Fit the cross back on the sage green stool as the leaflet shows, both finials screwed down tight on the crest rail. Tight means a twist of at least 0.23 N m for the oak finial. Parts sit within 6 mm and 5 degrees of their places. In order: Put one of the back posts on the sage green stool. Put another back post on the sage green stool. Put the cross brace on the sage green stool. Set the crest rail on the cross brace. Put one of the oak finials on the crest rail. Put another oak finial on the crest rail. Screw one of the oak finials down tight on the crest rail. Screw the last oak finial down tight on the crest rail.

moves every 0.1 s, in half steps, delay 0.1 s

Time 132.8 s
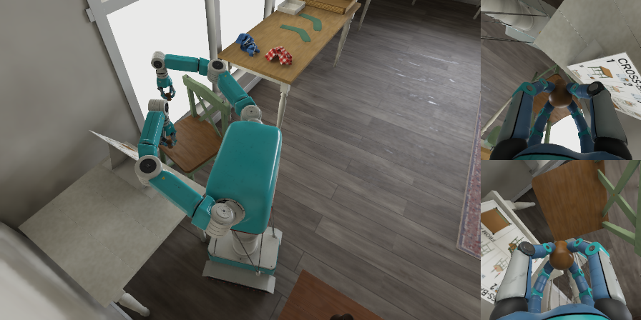C552 R399743550500600500594500466028t500480622i521500622m500522622r479500622e470705548 L415745463500600500444500417027t500520622i521500622m500479622r480500622e417706392

hold
B499500502
B498500506
B497500513
Ri464501473r535501476 B495500521
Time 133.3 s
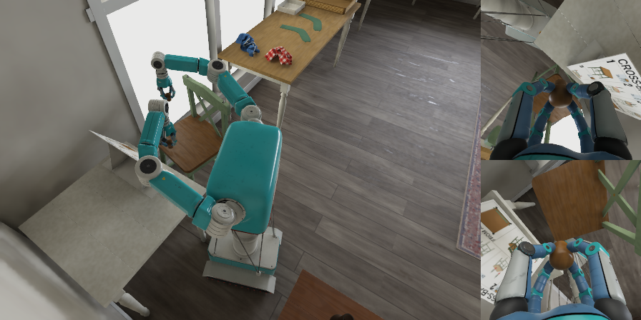C552 R399743549500600500594500467028t500480622i521500622m500522622r479500622e470705548 L415745462500600500444500417027t500520622i521500622m500479622r480500622e418706391

B492501528
R503496497 B490501534
B488502542
L500496497 B487503549
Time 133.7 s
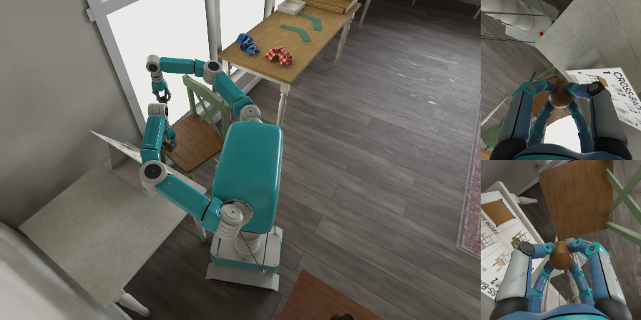C552 R393743539500600500597500475028t500480622i521500622m500522622r479500622e463705544 L417745454500600500451500413027t500520622i521500622m500479622r480500622e425706384

R500496500 B486504558
R499496498 B484505565
Rt500526484i464501473m500463472r535501476 L502498499 B483506574
R503496498i464501473r535501476 B482508584
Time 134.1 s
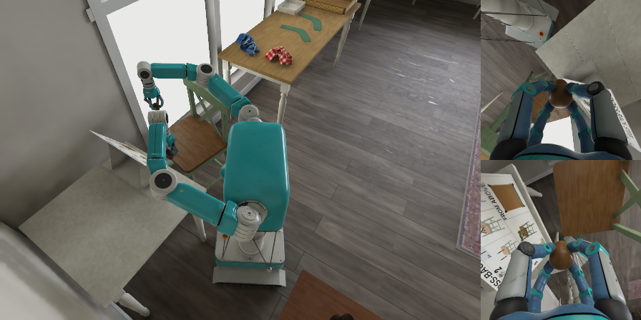C552 R385743526500600500599500486028t500480622i521500622m500522622r479500622e456705539 L419745444500600500461500408027t500520622i521500622m500479622r480500622e434706376

Ri464501473r535501476 B481509590
R499498498500498500500i464501473r535501476 B480510596
Ri464501473r535501476 B479512601
R500496500i464501473r535501476 L502496499 B478513604
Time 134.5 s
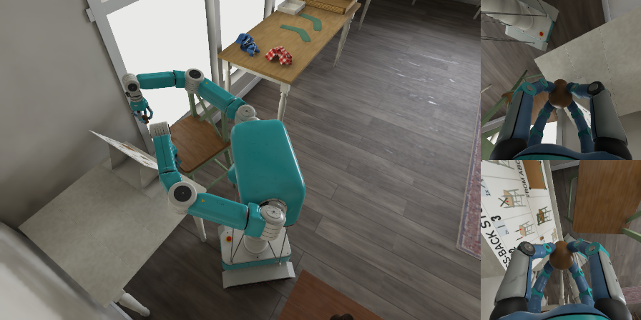C552 R374743496500600500600500509028t500480622i521500622m500522622r479500622e439705524 L425745423500600500483500401027t500520622i521500622m500479622r480500622e457706360

Ri464501473r535501476 B478516605
Ri464501473r535501476 B477518608
R502498499i464501473r535501476 B476520609
Ri464501473r535502476 B475522610
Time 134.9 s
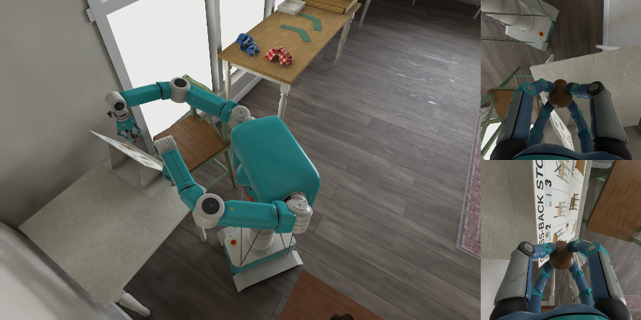C552 R368743466500600500595500530028t500480622i521500622m500522622r479500622e428705510 L434745406500600500504500400027t500520622i521500622m500479622r480500622e474706351

R502496500i464501473r535502476 L502496500 B474525609
Ri464501473r535502476 B474527609
Ri464502473r535502476 B475530609
Ri464502473r535502476 B475532608
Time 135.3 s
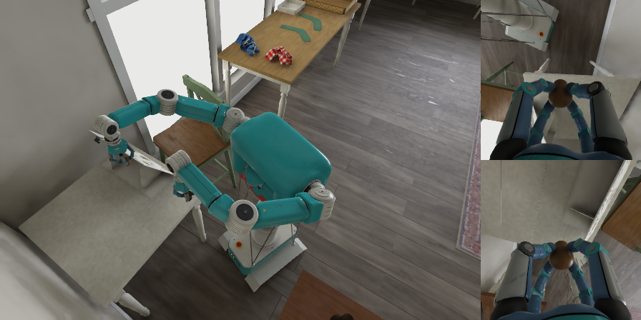C552 R370743430500600500585500553028t500480622i521500622m500522622r479500622e417705487 L448745388500600500529500404027t500520622i521500622m500479622r480500622e501706345

Ri464502473r535502476 Lm501537473 B474534608
Ri464502473r535502476 Lm501537473 B475537605
Ri464502473r535502476 Lm501537473 B476540601
Ri464502473r535502476 Lm501536473 B476542598
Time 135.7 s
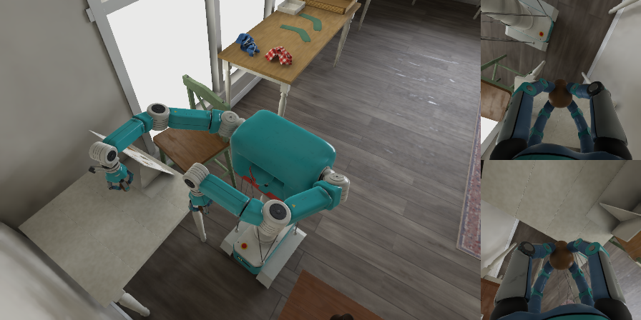C552 R381743393500600500568500573028t500480622i521500622m500522622r479500622e411705457 L467745373500600500553500415027t500520622i521500622m500479622r480500622e533706346

Ri464502473r535502476 Lm501536473 B476544596
Ri464502472r535502476 Lm501537473 B477547592
Ri464502472r535502476 Lm501537473 B479549587
Ri464502473r535502476 Lm501537473 B481552583
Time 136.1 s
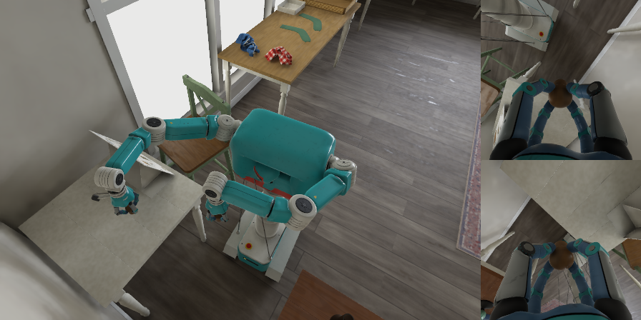C552 R395743369500600500553500585028t500480622i521500622m500522622r479500622e412705437 L483745366500600500568500427027t500520622i521500622m500479622r480500622e553706352

Ri464502473r535502476 Lm501536473 B483554578
R501496503i464502473r535502476 Lm501536473 B487555572
Ri464502473r535502476 Lm501537473 B491557567
Ri464502473r535502476 Lm501537473 B494559563
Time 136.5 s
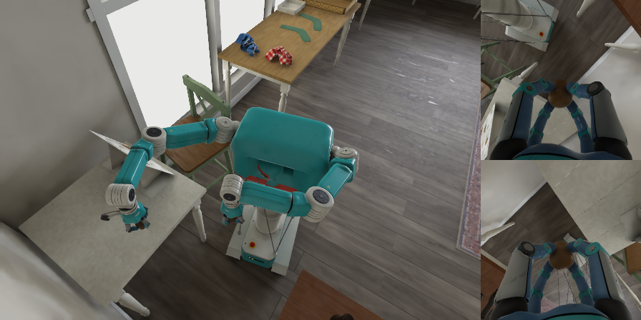C552 R408743355500600500541500591028t500480622i521500622m500522622r479500622e415705425 L496745364500600500578500437027t500520622i521500622m500479622r480500622e566706360

Ri464502473r535502476 Lm501537473 B497560557
Ri464502473r535502476 Lm501536473 B499561550
R502496501i464502473r535502476 Lm501536473 B501562536
R497496503500502500500i464502473r535502476 L499498501m501537473 B503564521
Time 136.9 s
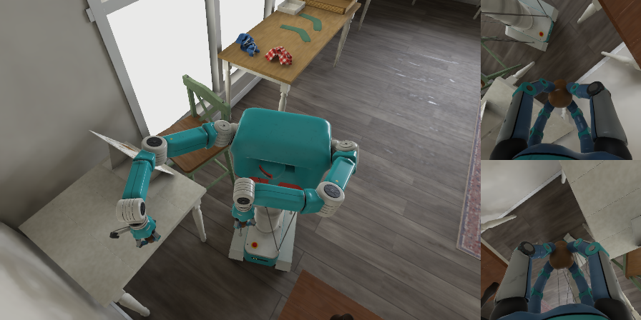C552 R419743341500600500530500595028t500480622i521500622m500522622r479500622e418705412 L506745360500600500584500446027t500520622i521500622m500479622r480500622e576706364

Ri464502473r535502476 Lm501537473 B503565506
R500498500i464502473r535502476 Lm502537473 B500566485
Ri464502473r535502476 L494496508m502536473 B492566491
Ri464502473r535502476 Lm502537473 B483561520
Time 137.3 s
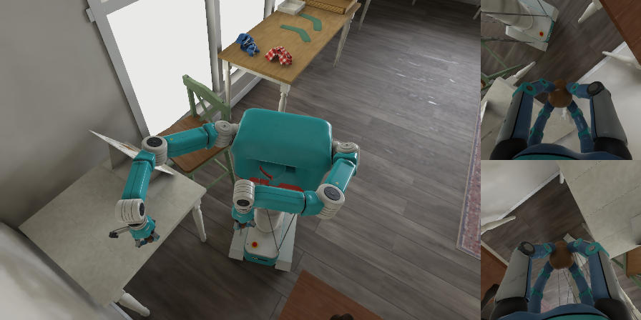C552 R414744347500600501535499594028t500480622i521500622m500522622r479500622e417705417 L502746362501600501582500443027t500520622i521500622m500479622r480500622e574706364

Ri464502473r535502476 Lm502537473 B477560521
Ri464502473r535502476 Lm502537473 B472560517
Ri464502473r535502476 Lm502536473 B466559515
Ri464502473r535502477 Lm502536473 B460558514
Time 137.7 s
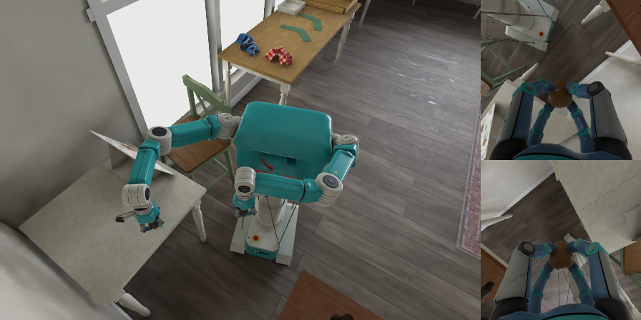C552 R417744364500600500536500593028t500480622i521500622m500522622r479500622e420705435 L504746378501600500581500442027t500520622i521500622m500479622r480500622e576706379

Ri464502473r535502477 Lm502537473 B455557513
Ri464502473r535502476 Lm502537473 B450555511
Ri464502473r535502476 Lm502537473 B444554509
Ri464502473r535502476 Lm502536473 B440552509
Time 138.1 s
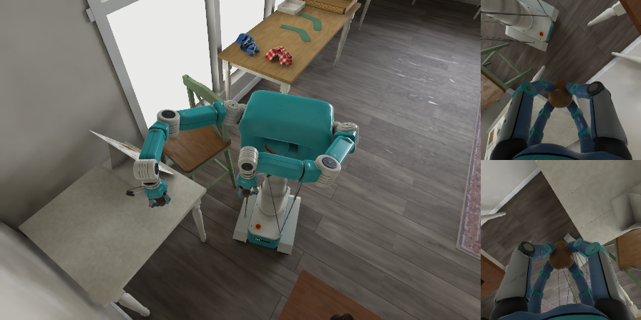C552 R420744391500600500539500592028t500480622i521500622m500522622r479500622e426705463 L508746402500600500579500439027t500520622i521500622m500479622r480500622e579706401

Ri464502473r535502476 Lm502536473 B438551509
Ri464502473r535502476 Lm502537473 B435549508
Ri464502473r535502476 Lm502537473 B433547507
Ri464502473r535502476 Lm502537473 B431546507
